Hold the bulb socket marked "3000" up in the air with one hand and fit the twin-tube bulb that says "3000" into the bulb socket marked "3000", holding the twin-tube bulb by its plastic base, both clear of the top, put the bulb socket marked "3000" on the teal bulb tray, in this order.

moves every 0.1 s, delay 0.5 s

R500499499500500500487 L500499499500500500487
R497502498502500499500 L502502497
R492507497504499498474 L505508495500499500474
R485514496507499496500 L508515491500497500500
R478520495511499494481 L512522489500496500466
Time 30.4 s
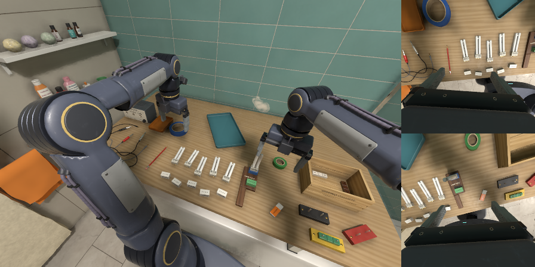C543 R562606332500600500584500446110e577543255 L472600373500600500584500446110e447539298

R472524495514498492500 L515529487500496500500
R469526494515498491488 L518534484500495500481
R468528494515498491500 L519536483499495500500
R467528494516498491487 L520536483499495501487
R467527494516498491500 L520536484500494501500
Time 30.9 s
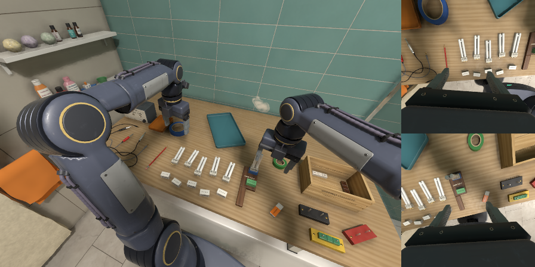C543 R556612331506599510585500447071e575541251 L475607370500600499586500449076e447539298

R467527493516498491500 L520537483500494500500
R468528493515498491500 L519536483499495500500
R468529493515498492500 L518536484499495500500
R470529494515498492500 L516534486500495500500
R472528494514498493500 L513530488500496500500
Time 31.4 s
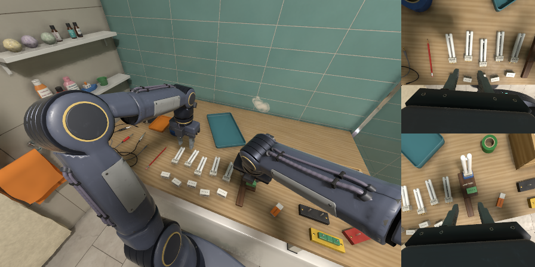C543 R541625329519592534586501450046e568538247 L484624363499600498590500456044e448539299

R478524495511499495500 L510523491500497500500
R485519496507500496500 L507517493
R493511497504500498500 L505509495
hold
hold
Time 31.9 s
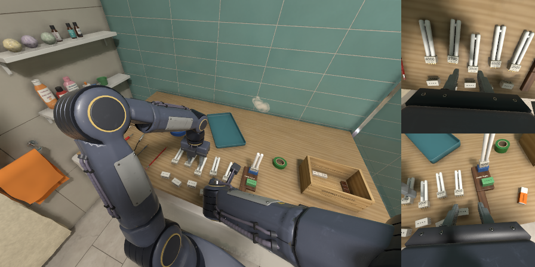C543 R525641326531575558589500453046e545538251 L493643356498600497594500465044e452540307

hold
hold
hold
hold
hold
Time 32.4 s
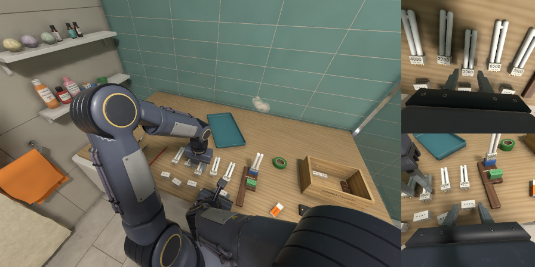C543 R519648324534568565589500454046e529543254 L496650354499600497594500467044e455541311

R500499498 L500498498
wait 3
R502507502 L501507499
R504515505 L501515499500499500500
R505519506 L500518500
R503516505 L500515500
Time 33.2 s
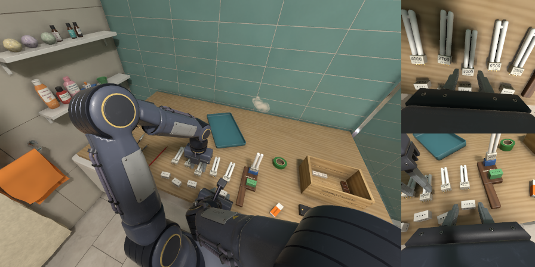C543 R519648324533568565589500454046e530543254 L496649354499600497594500467044e455541311

R502509502 L500508499
R501503500
hold
R500499499500500500460 L501499499500500500460
R500499499500500500460 L501499499500500500460
